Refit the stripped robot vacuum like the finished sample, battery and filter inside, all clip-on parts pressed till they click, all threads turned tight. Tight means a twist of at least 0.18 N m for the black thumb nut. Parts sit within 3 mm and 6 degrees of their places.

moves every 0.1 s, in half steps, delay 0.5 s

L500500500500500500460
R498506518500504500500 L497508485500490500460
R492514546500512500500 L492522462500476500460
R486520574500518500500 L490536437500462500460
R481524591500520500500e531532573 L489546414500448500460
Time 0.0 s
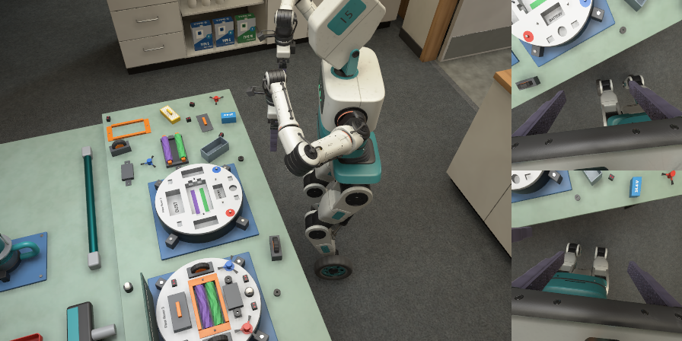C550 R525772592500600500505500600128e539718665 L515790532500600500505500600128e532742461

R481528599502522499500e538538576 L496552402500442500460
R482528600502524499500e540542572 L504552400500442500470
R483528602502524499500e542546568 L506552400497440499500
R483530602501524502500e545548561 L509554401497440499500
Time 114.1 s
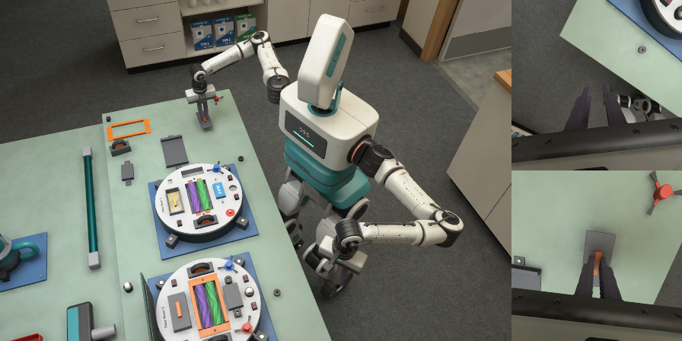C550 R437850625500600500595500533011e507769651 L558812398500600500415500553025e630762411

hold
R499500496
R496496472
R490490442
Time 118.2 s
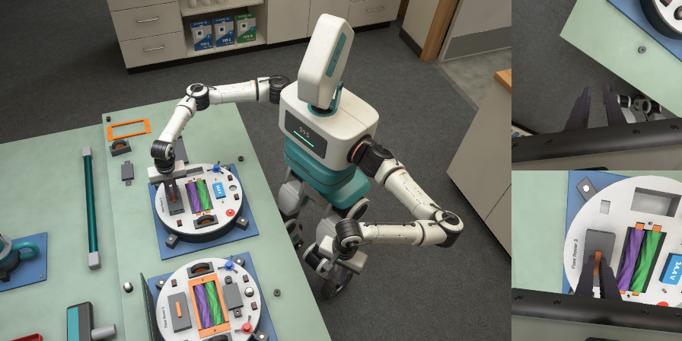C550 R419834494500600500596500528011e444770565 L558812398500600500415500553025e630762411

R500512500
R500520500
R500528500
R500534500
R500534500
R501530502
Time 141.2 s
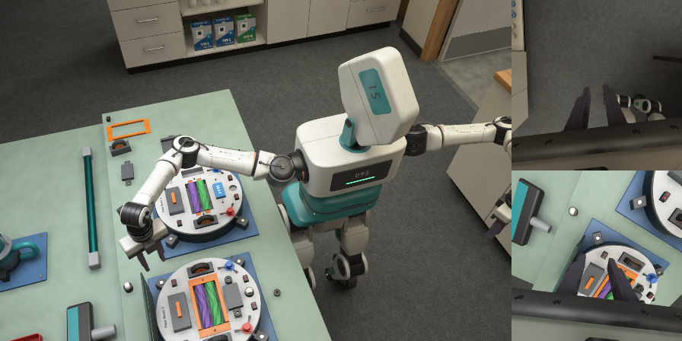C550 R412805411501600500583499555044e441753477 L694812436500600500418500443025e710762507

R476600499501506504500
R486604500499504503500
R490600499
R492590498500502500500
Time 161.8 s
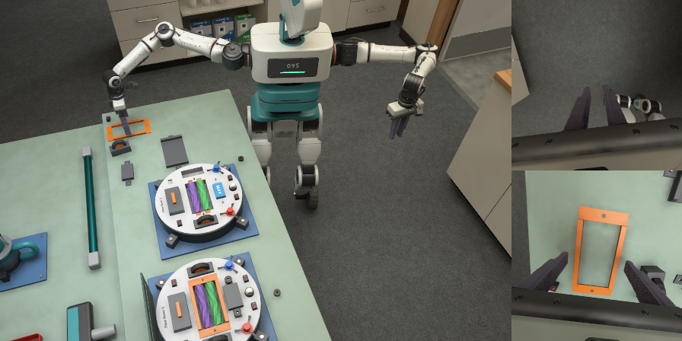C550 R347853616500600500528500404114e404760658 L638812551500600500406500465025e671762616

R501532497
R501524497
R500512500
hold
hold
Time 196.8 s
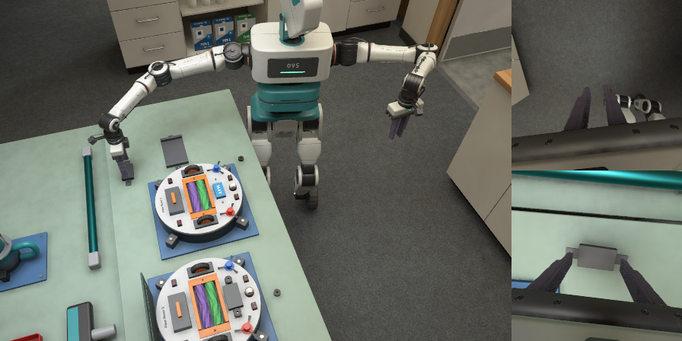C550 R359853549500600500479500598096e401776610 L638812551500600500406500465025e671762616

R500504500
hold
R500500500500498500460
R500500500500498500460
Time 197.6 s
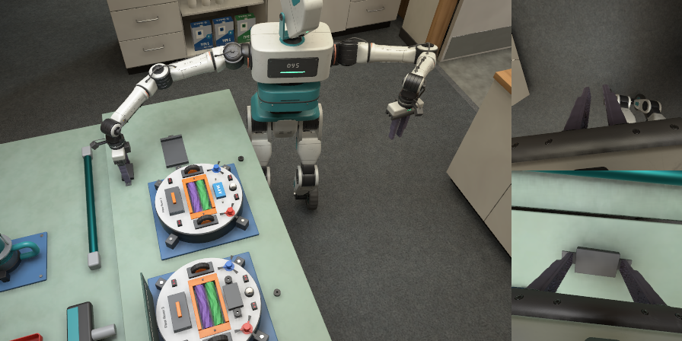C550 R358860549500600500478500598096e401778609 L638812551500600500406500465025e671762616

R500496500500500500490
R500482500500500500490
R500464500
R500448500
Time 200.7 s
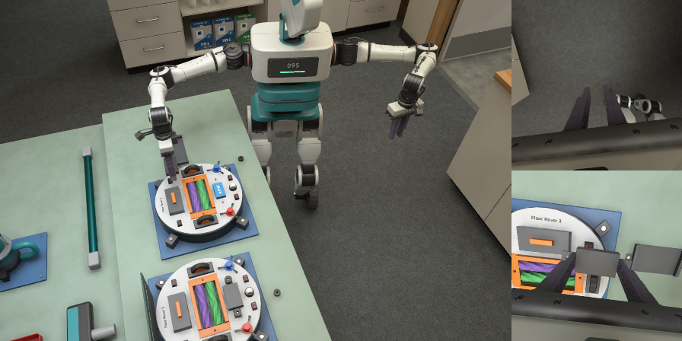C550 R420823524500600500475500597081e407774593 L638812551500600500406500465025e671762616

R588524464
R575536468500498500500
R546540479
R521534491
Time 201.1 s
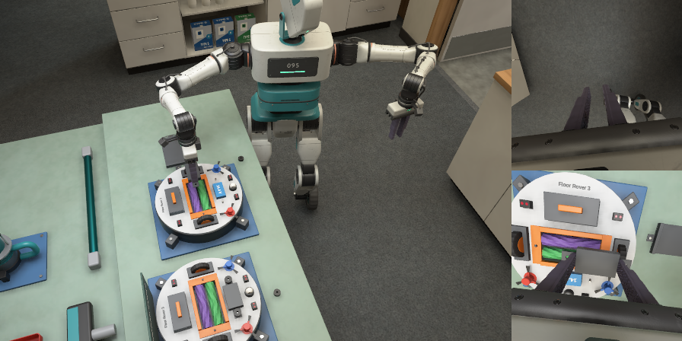C550 R442823514500600500474500596081e416775580 L638812551500600500406500465025e671762616

R504520499
hold
hold
hold
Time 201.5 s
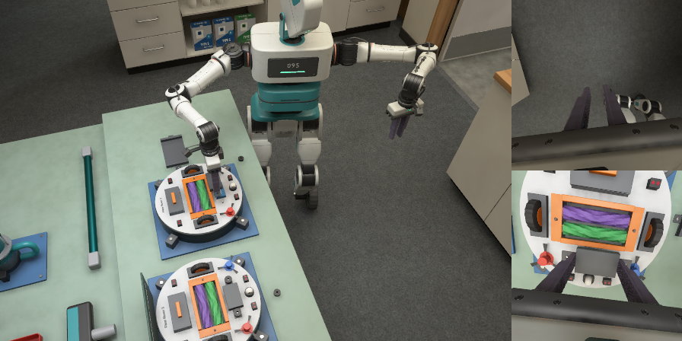C550 R460829507500600501472499596081e426777571 L638812551500600500406500465025e671762616

R499506498
R497512499500498500500
R498516501
R500516500
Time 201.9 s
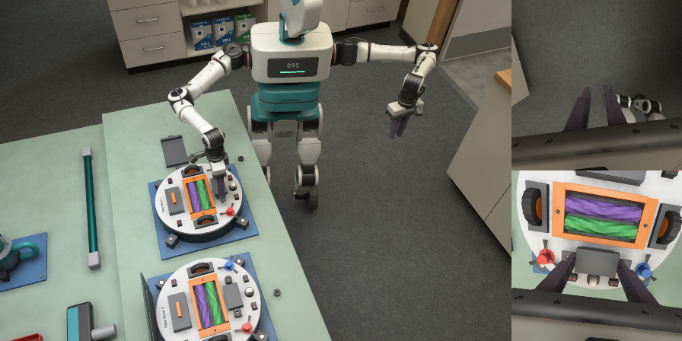C550 R462832506500600500472500596081e426779571 L638812551500600500406500465025e671762616

R500514500
R500512500
R500512500
R500512500
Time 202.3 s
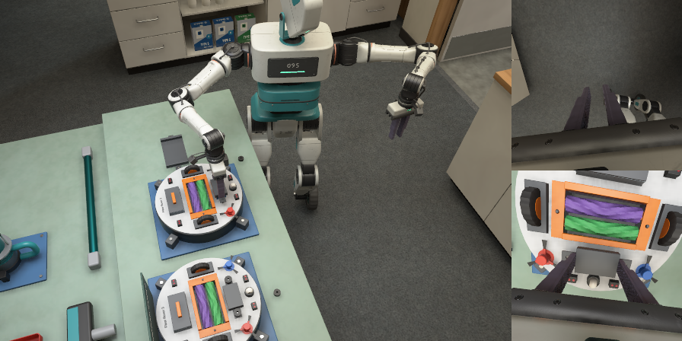C550 R461835506500600500472500596081e425779571 L638812551500600500406500465025e671762616

hold
R500502500
hold
hold
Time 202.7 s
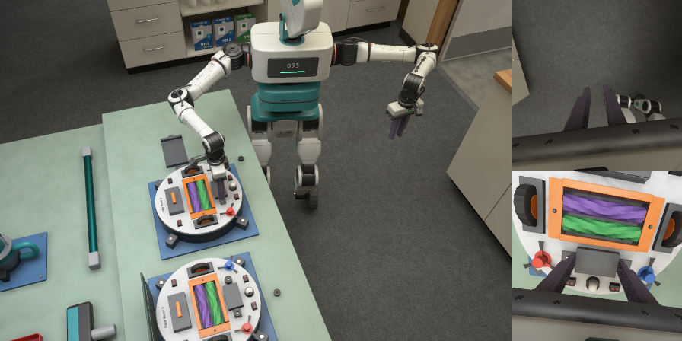C550 R461838506500600500471500596081e426781571 L638812551500600500406500465025e671762616

R500502500500500500510
R500502500500500500506
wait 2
R501484502
R502456506500498500500
R509444528499490498460
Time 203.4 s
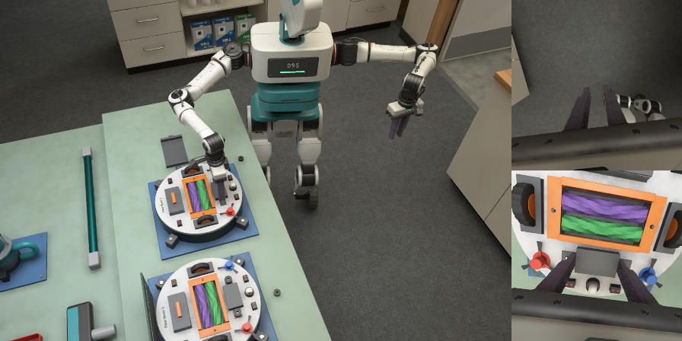C550 R461838506500600500472500596082e426781571 L638812551500600500406500465025e671762616

R521456561500476500460
R529476584500468500474
R533490593500464500500
R532506596502464499500
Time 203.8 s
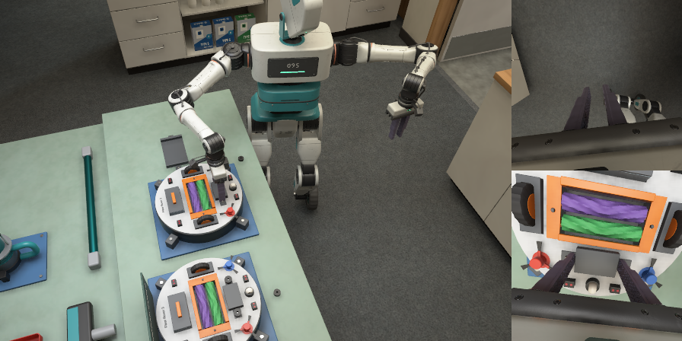C550 R461836507500600500471500596087e425779571 L638812551500600500406500465025e671762616

R532522596502464499500
R533534593502464499500
R532546589503466501500
R531552587503468501500
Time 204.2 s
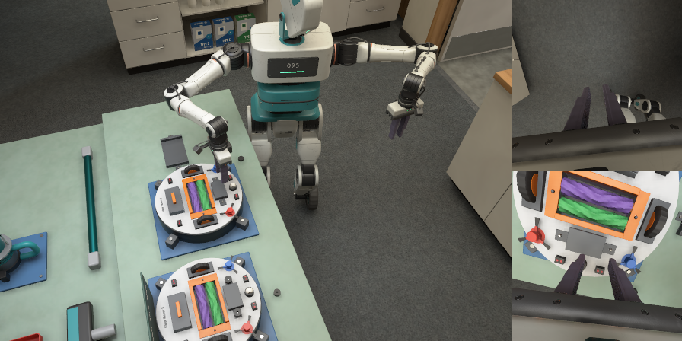C550 R465828518500600499457501590047e420778576 L638812551500600500406500465025e671762616

R531554587502468499500
R528554582502468499500
R525556575502472499500
R519552555502480499500
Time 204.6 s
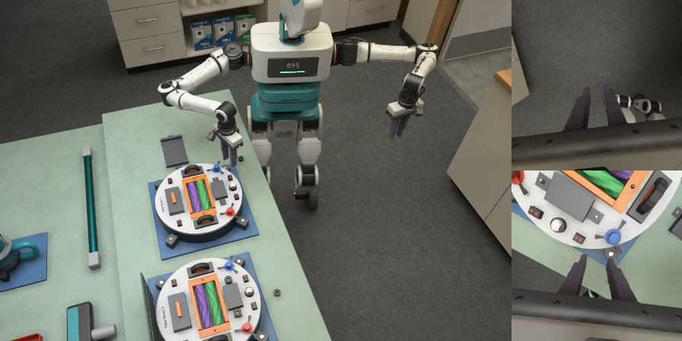C550 R473833542500600499431501573040e413781586 L638812551500600500406500465025e671762616

R510542527502490499500
R503528508
R500512500
hold
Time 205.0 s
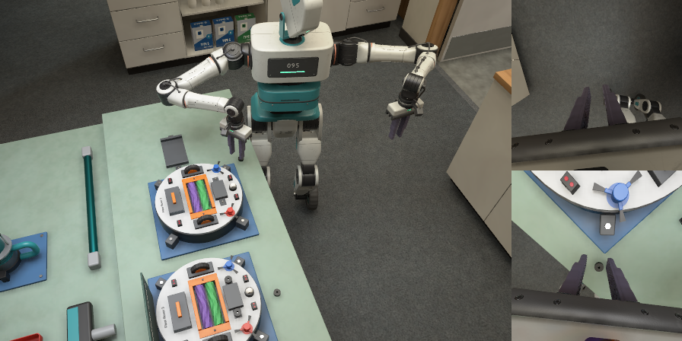C550 R479845560500600499416500554040e410785590 L638812551500600500406500465025e671762616

hold
R500512500
R500526500
R500526500
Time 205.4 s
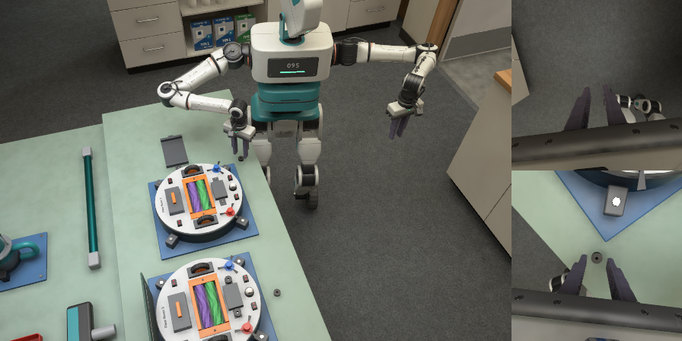C550 R481853566500600500412500548040e411788591 L638812551500600500406500465025e671762616

R500520500
hold
hold
R500500500
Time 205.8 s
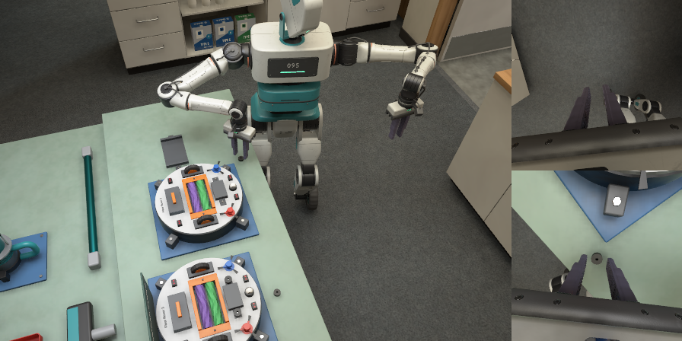C550 R481855566500600500412501548040e411789592 L638812551500600500406500465025e671762616

R500500500500498500460
hold
hold
hold
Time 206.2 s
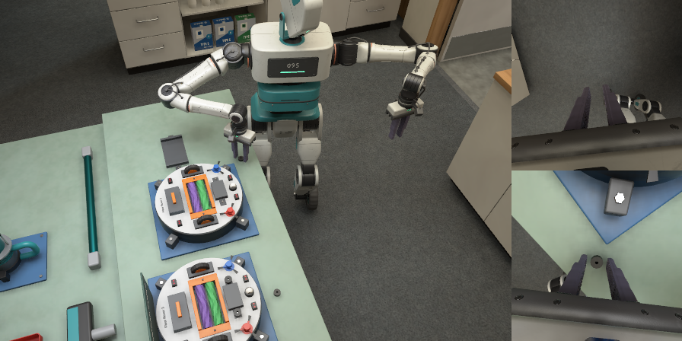C550 R481859566500600500412500548040e411790592 L638812551500600500406500465025e671762616

hold
hold
R500492500
R500474500
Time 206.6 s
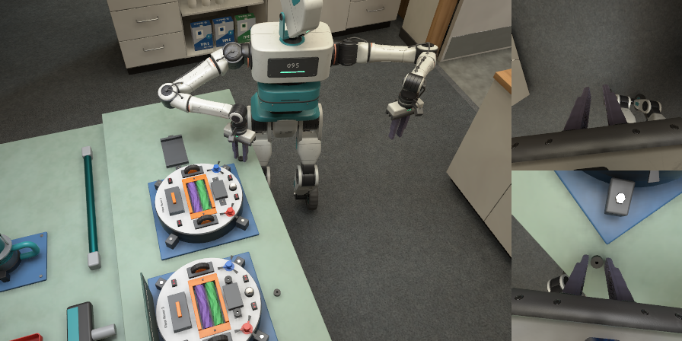C550 R481859566500600500412500547024e411790592 L638812551500600500406500465025e671762616

R500456500
R500442500
R500444500
R500458500
R500476500501500502500
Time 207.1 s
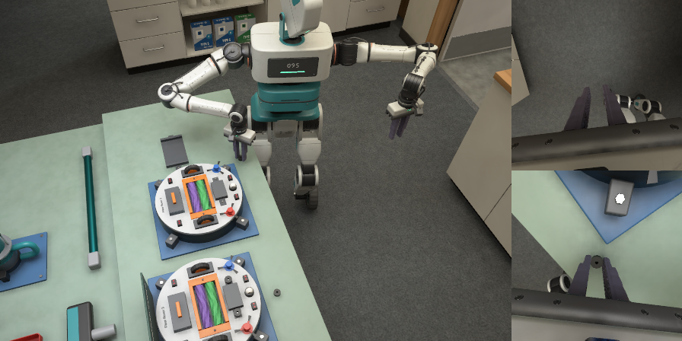C550 R481857566500600500412500547024e411789592 L638812551500600500406500465025e671762616

hold
hold
hold
hold
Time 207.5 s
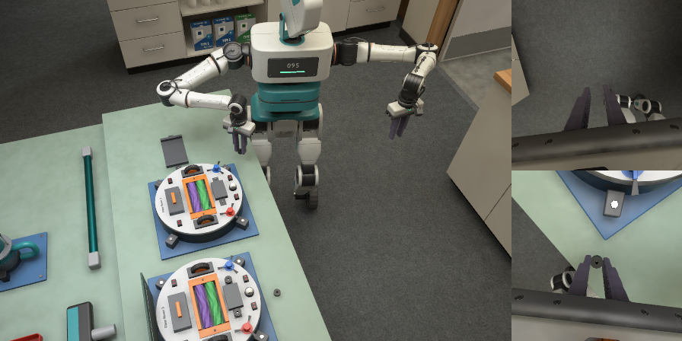C550 R481845566500600500412501548024e410785590 L638812551500600500406500465025e671762616

hold
R500502500
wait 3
R490486481500490500500
R477472458500478500500
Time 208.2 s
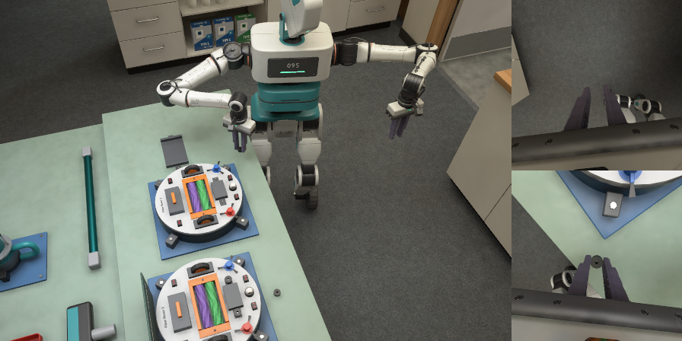C550 R481844566500600500412500548024e411785590 L638812551500600500406500465025e671762616

R468464440500470500500
R462460431500466500500e494476499
R461456430500464500500e498476494
R461456430498462501500
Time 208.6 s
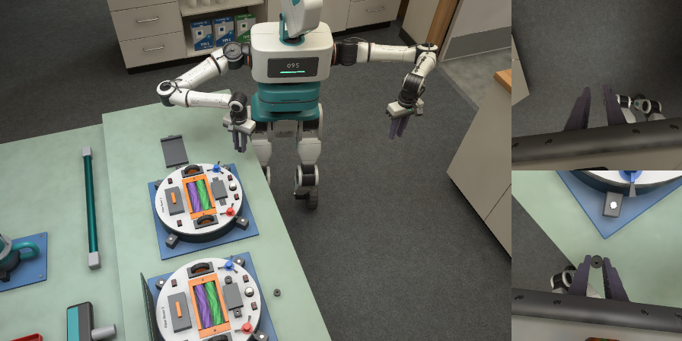C550 R481843564500600500411500545024e411784590 L638812551500600500406500465025e671762616

R462460427498462501500
R460466428498464501500
R461478430498464501500
R461492430498462501500
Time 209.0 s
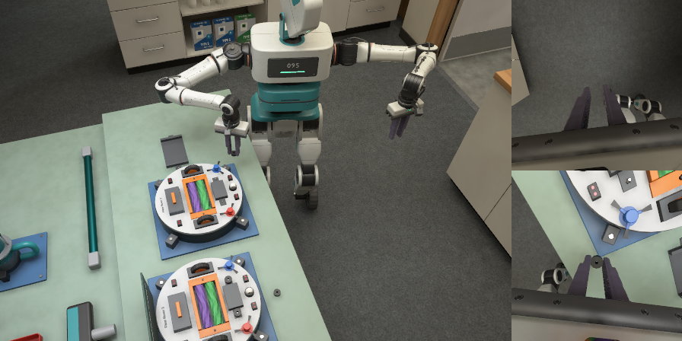C550 R473834550501600501402500521024e410779589 L638812551500600500406500465025e671762616

R463504433498464501500
R468514440498468501500
R479524461498480501500
R491528482498492501500
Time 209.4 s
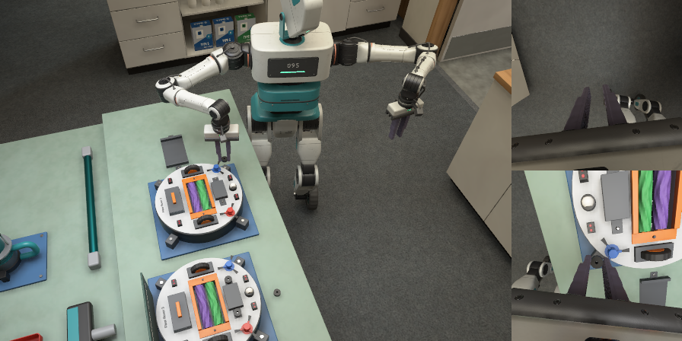C550 R464826534501600501400501493024e412777585 L638812551500600500406500465025e671762616

R497518495498496501500
R499506498
hold
hold
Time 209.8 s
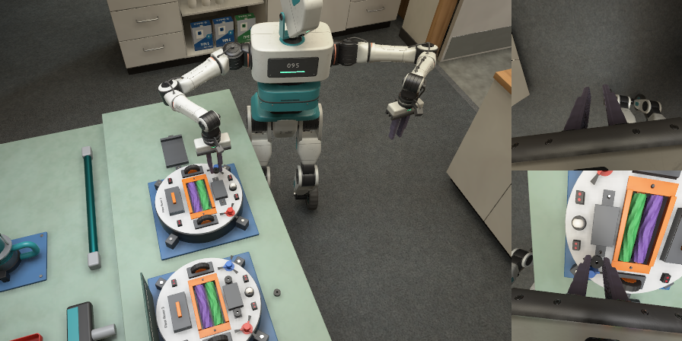C550 R457829521501600501404501471024e415778581 L638812551500600500406500465025e671762616

R503508501
R503514501
R502516499
R500516500
R500514500
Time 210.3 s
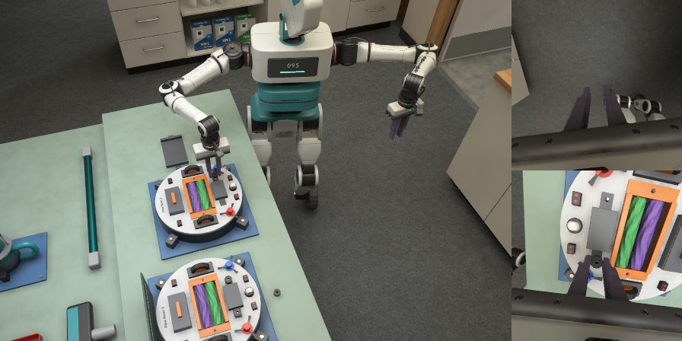C550 R457831520500600500405500469024e415778581 L638812551500600500406500465025e671762616

R500510500
R500506500
hold
hold
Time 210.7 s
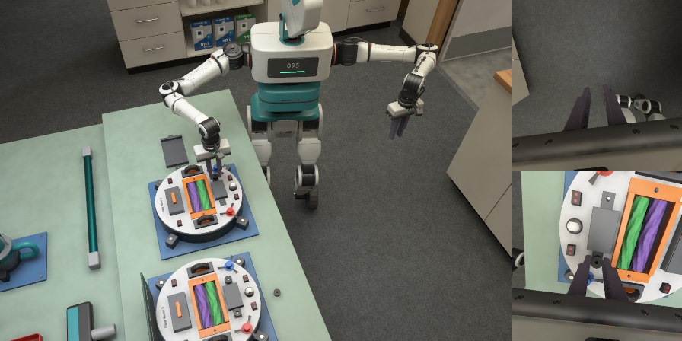C550 R457834520500600500405500469024e415780581 L638812551500600500406500465025e671762616

R500506500500548500500
R500506500500594500500
R500506500500608500500
R500506500500610500500
R500506500500610500500
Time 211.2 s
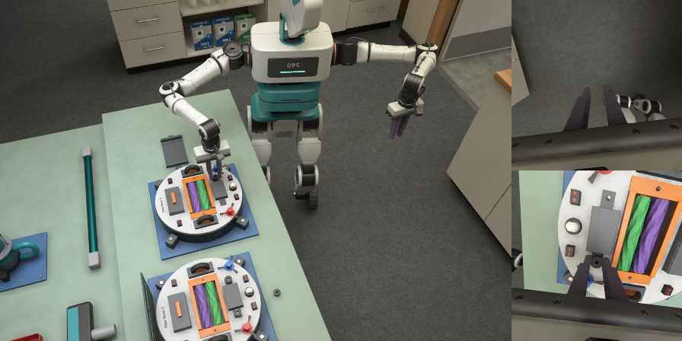C550 R457835520500600500405500469023e415780582 L638812551500600500406500465025e671762616

R500506500500610500500
R502506499500610500500
R502506499500610500500e500500500
R502506499500612500500
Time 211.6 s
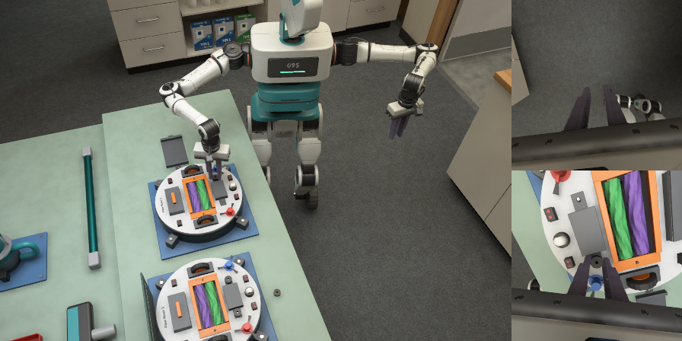C550 R457835520500600500406500534023e415781582 L638812552500600500406500465025e671762616

R502506499502612499500
R502506499500610500500
R502506499500610500500
R502506499499610498500
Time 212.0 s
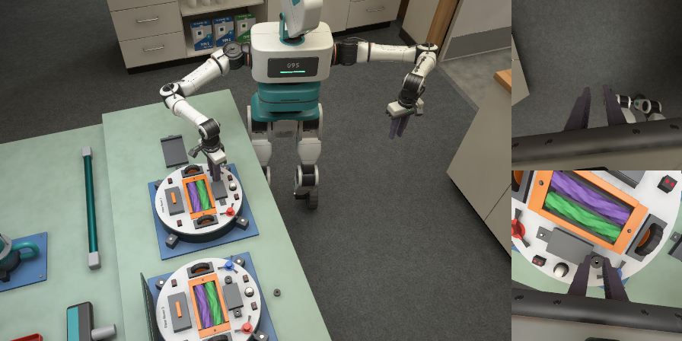C550 R457835520500600500462500592023e416781582 L638812552500600500406500465025e671762616

R502506499499610498500
R502506499500612500500
R502506499500612500500
R502506499499610498500
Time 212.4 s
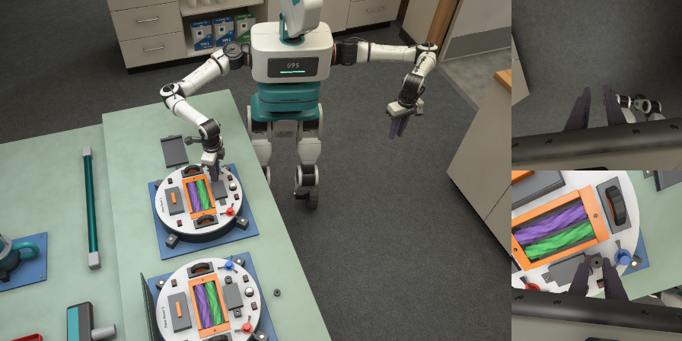C550 R457835521500600500543500590023e416782581 L638812552500600500406500465025e671762616

R502504499500610500500
R502504499500610500500
R502502499500610500500
R502502499500610500500
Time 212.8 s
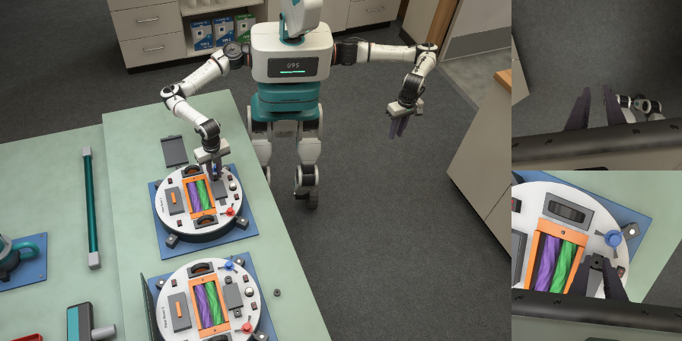C550 R457835521500600500596500528023e416784581 L638812552500600500406500465025e671762616

R500500500500610500500
R500498500500610500500e500500500
R500498500500602500500
R500498500500564500500
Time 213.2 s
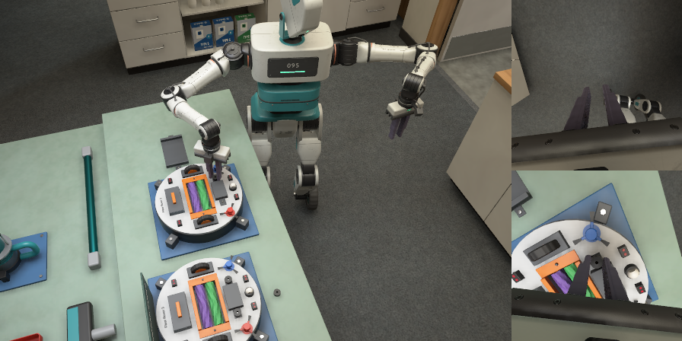C550 R457835521500600500585500448023e417785581 L638812551500600500406500465025e671762616

R500498500500522500500
hold
hold
R500498500500500500510
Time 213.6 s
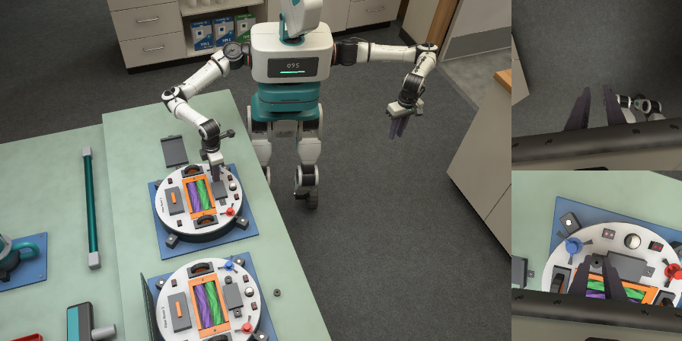C550 R457836521500600500519500402023e417786581 L638812551500600500406500465025e671762616

R500498500500500500506
hold
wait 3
R499494498500492500500
R499484496500478500500
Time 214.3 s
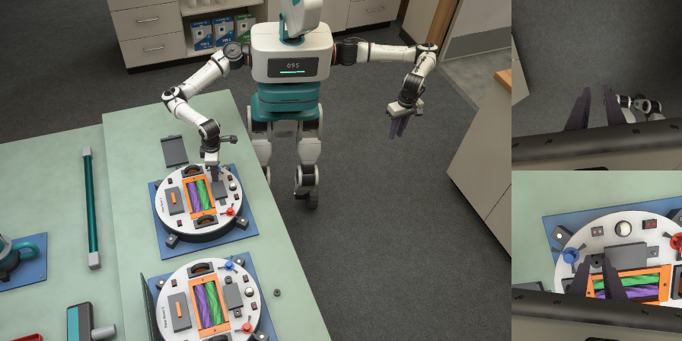C550 R457836521500600500500500400023e417786581 L638812551500600500406500465025e671762616

R499482496500450500470e498482497
R499492498500418500500e496480498
R499498498500400500500e497488499
R500500500500394500500
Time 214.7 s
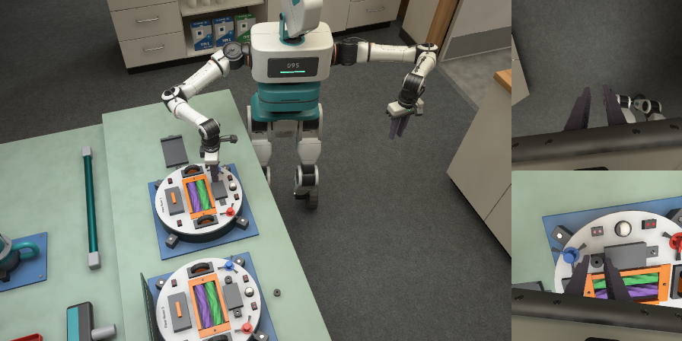C550 R457835520500600500501500400029e417786581 L638812551500600500406500465025e671762616

R500500500500394500500
R500500500500394500500
R500500500500392500500
R500500500500392500500
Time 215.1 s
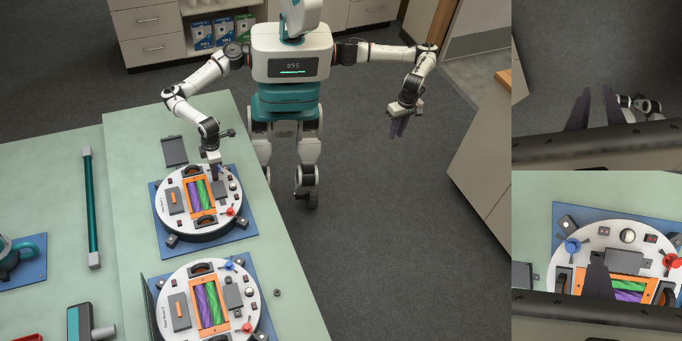C550 R457832520500600500546500411000e417783581 L638812551500600500406500465025e671762616

R500500500499394498500
R500500500499394498500
R500500500500392500500
R500500500500392500500
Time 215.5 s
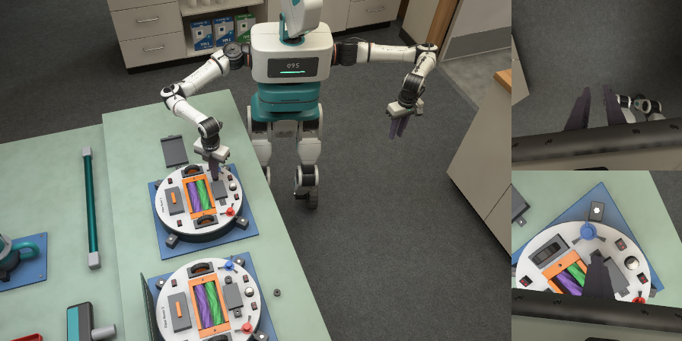C550 R457832520500600500593500463000e417782581 L638812551500600500406500465025e671762616

R500500500500394500500
R500500500500394500500
R500500500500394500500
R500500500500394500500
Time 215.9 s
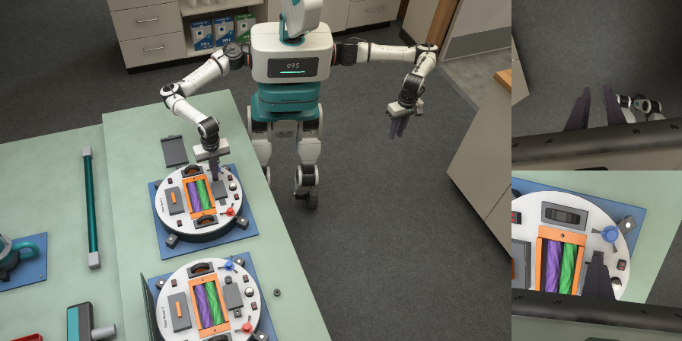C550 R457832520500600500590500543000e416781581 L638812551500600500406500465025e671762616

R485504495500418500500
R458514487500460500500
R461520487
R493520497
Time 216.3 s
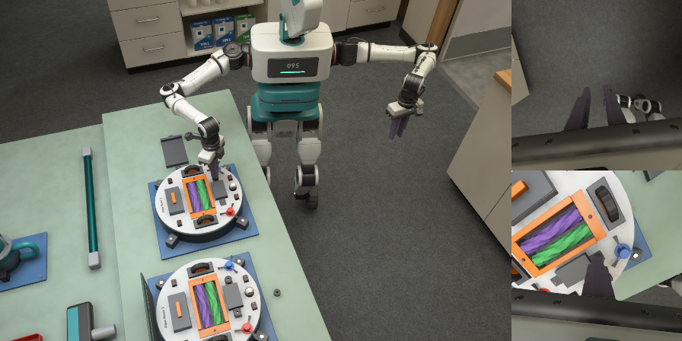C550 R457832520500600500520500598000e416780581 L638812551500600500406500465025e671762616

R510512512
R505504526
R505502533
R515500531
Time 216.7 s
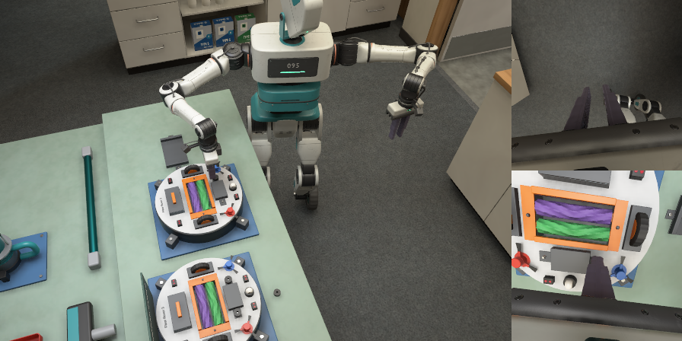C550 R451834518500600500472500596000e415780582 L638812551500600500406500465025e671762616

R530500524
R545500518
R547500505
R542500494
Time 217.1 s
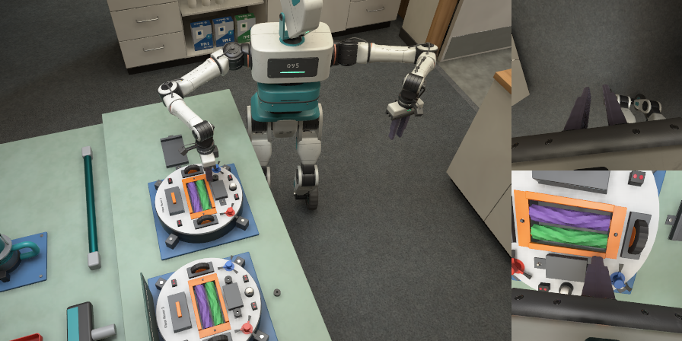C550 R451836521500600499473500596000e413780585 L638812551500600500406500465025e671762616

R533500478
R522500464
R511494466
R509480485
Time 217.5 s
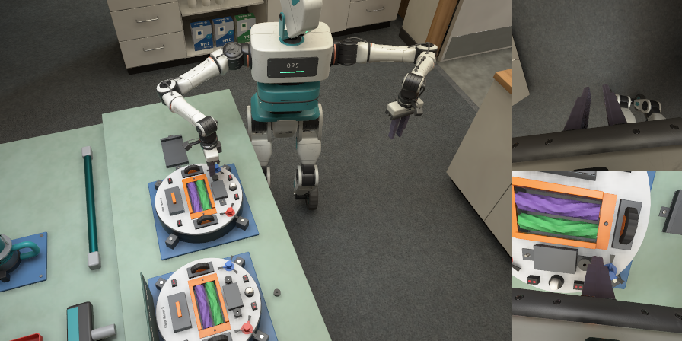C550 R456837526499600500473499596000e413781585 L638812552500600500406500465025e671762616

R494474494
R466482491
R442498485
R435510481
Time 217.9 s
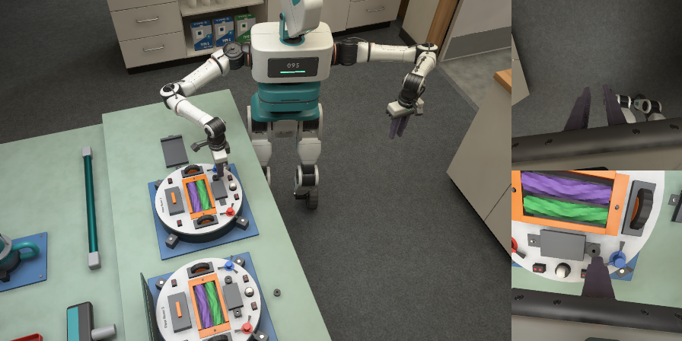C550 R463837522500600501472499596000e417782580 L638812551500600500406500465025e672762616

R455518486
R494520499
R510514512
R504506524
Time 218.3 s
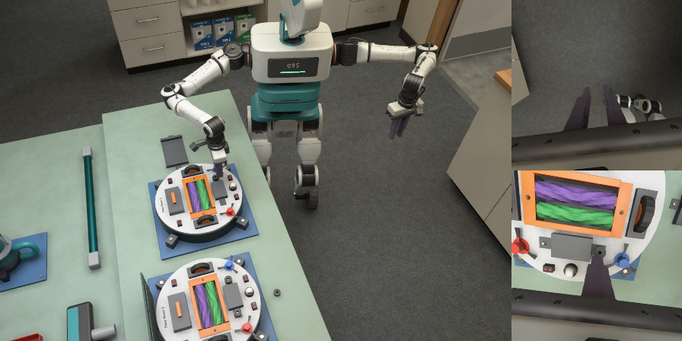C550 R460833520500600500473500596000e417780580 L638812551500600500406500465025e671762616

R505504533
R516500532
R531500525
R544500516
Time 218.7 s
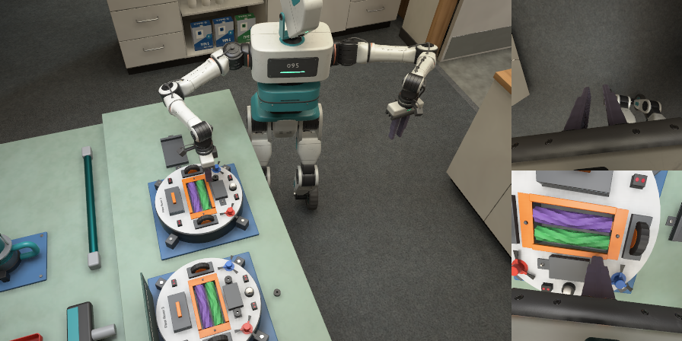C550 R452836518500600500473500596000e415781583 L638812551500600500406500465025e671762616

R547500505
R542500494
R535500480
R525500465
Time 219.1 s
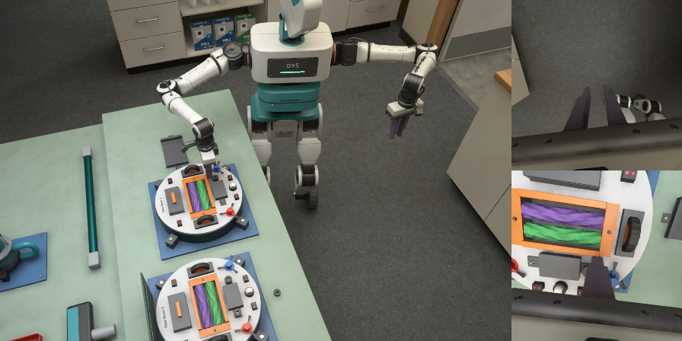C550 R452837524499600500473500596000e412781586 L638812551500600500406500465025e671762616

R513492465
R511480483
R494476494
R466482491
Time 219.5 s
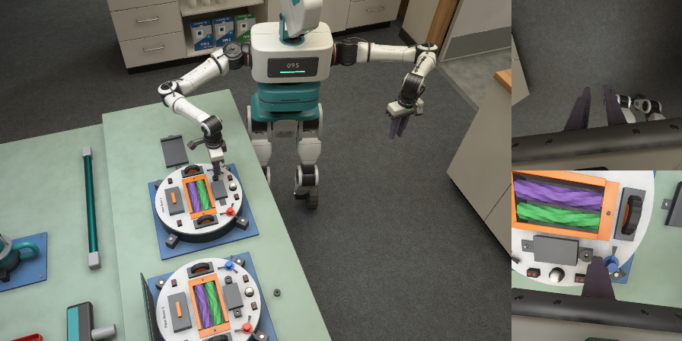C550 R460837526500600501473499596000e415782582 L638812552500600500406500465025e671762616

R457492490
R475498495
hold
hold
